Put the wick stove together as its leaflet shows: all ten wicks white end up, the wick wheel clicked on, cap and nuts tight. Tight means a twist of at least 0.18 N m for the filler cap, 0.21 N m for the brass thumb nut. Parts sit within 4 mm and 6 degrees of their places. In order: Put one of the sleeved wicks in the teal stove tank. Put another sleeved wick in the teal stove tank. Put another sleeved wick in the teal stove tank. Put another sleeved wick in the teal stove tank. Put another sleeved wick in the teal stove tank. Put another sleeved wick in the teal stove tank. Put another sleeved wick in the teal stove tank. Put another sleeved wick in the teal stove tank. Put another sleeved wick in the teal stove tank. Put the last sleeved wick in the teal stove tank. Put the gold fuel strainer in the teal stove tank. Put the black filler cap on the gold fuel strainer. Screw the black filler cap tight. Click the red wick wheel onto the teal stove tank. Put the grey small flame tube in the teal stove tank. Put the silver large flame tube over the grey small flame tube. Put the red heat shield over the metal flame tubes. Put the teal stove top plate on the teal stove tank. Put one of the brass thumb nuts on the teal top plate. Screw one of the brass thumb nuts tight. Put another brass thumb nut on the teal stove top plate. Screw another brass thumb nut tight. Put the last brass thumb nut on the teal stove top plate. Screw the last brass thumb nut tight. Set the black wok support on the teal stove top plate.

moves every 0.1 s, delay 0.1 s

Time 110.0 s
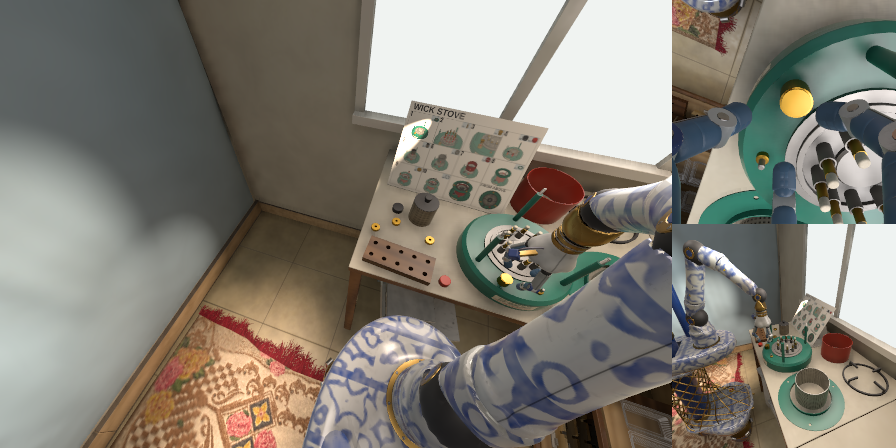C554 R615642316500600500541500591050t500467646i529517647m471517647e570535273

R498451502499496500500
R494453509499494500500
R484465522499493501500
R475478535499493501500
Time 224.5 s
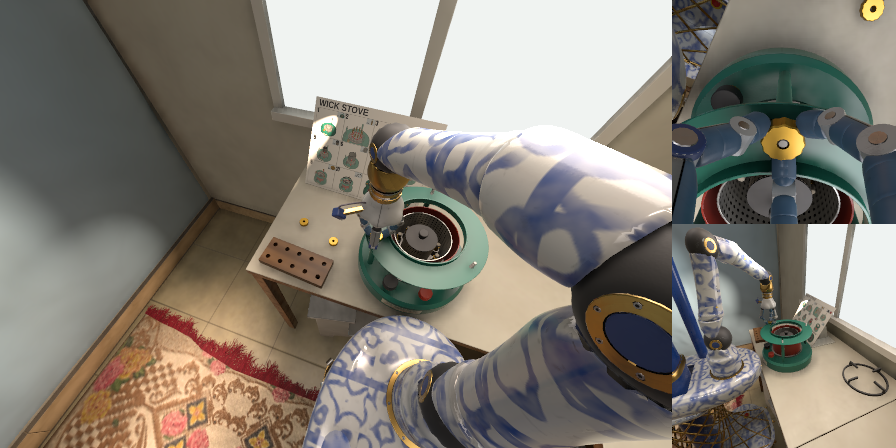C556 R522626328501600499546501589022t500481646i517508646m483510646e541529252

R501498498501554501500
R501498498500555500500
R501498498500554500500
R501498498501539500500i483496492m515489491
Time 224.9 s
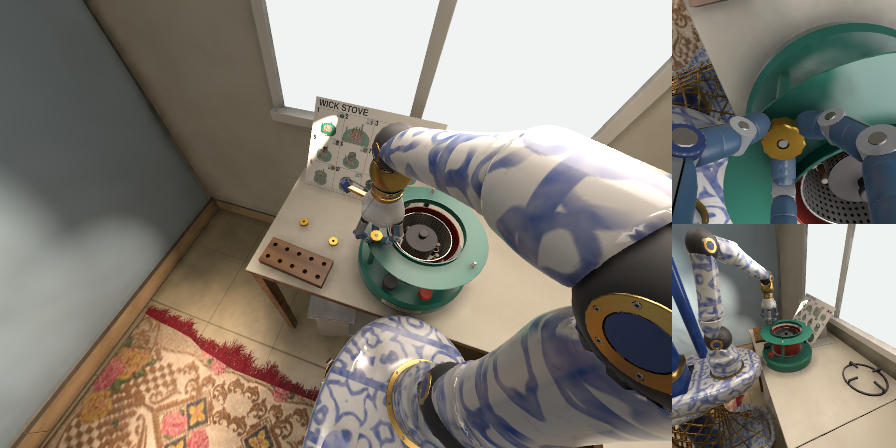C556 R522626328499600499597501525022t500481646i516508646m482510646e541529252

R500498497501517500500
R500498497500504500500
hold
Rt500511495i485495492
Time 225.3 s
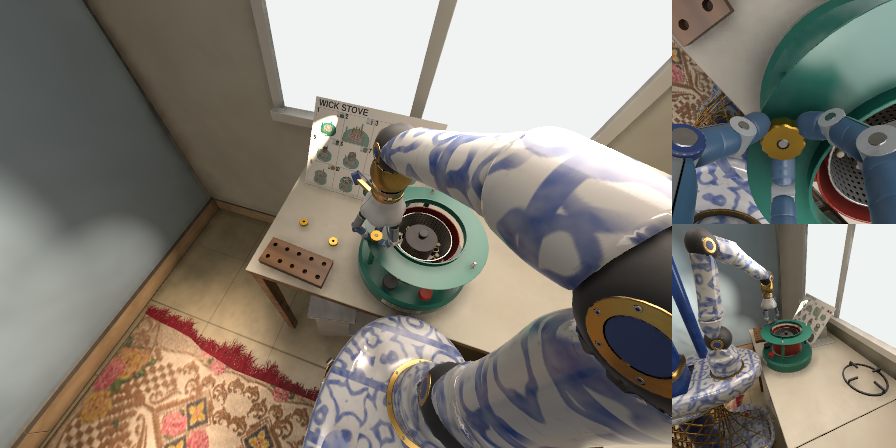C556 R522626328499600499600501509022t500481646i516509646m482510646e541529251

R500498497500498500500t500505498i492498497m507495497
R500498497500496500500t500499500i500500501m500500501
R500497498500487500500i501500500m499501500
R500495498500473500500t500499500i501501500m499501500
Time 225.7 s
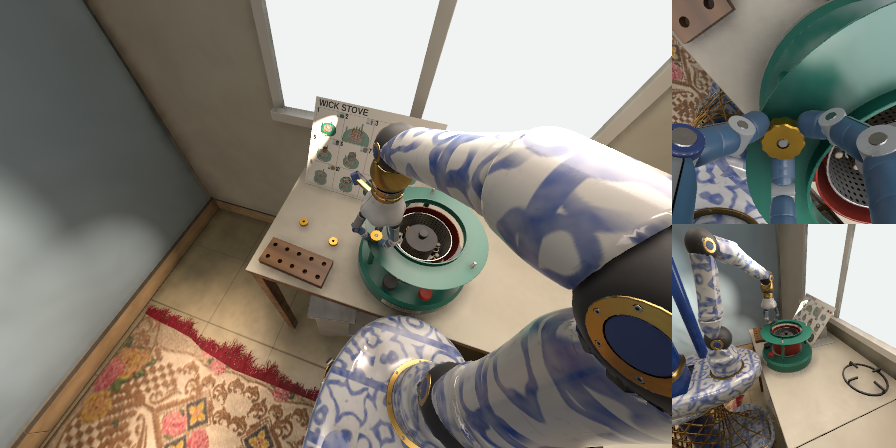C556 R522626328499600499599501514025t500479646i517510647m481510647e541529252

R500495498500460500500t500499500i502501499m499501499
R500495498500451500500t500498499i503502499m498502499
R500497498500447500500t500497499m498502499
R500499498500446500500t500498500i503501500m498501500
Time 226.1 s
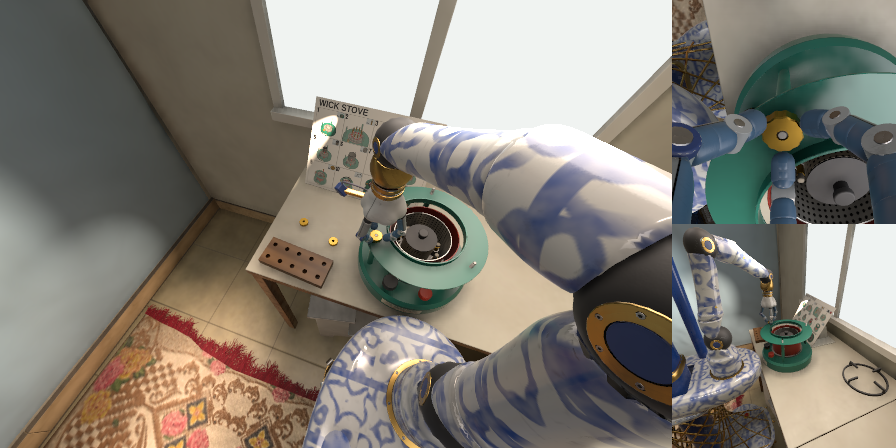C556 R522624328500600499571501571029t500477646i519511646m479511646e541529251

R500500498500445500500i502501500
R500500498500445500500t500499501
R500500497499446499500m500501500
R500500497499446499500
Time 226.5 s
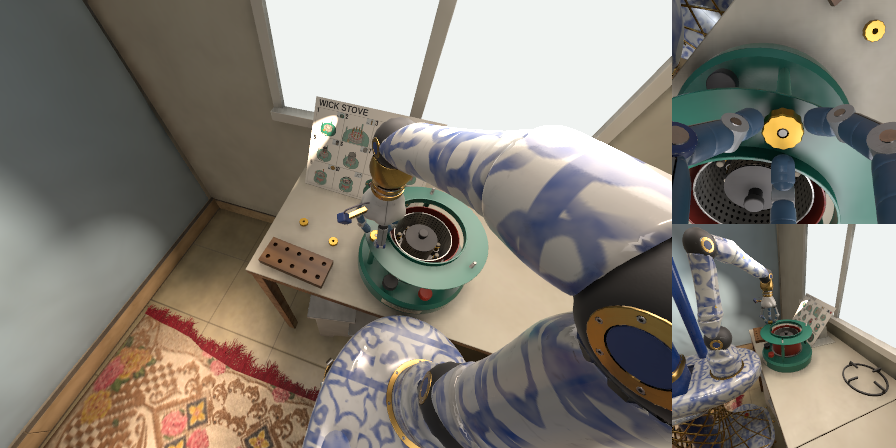C556 R522624328501600499483501599034t500475647i522512646m478512646e541529251

R499500498500446500500i500501501
R499500498500445500500
R500499498500445500500
R500499498499445500500e514503521
